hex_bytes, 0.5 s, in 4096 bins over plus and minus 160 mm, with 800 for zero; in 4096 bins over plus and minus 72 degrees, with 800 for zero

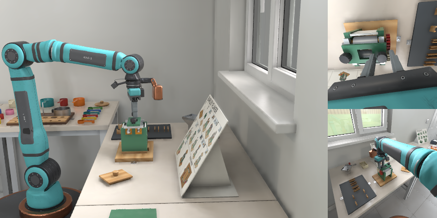R -140 427 1650, 0 100 -1, -19 1 98, 35. Camera 586, 0 24 97, 100 2 0

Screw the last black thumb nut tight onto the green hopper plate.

7F87FE7F680B7FD187AE2
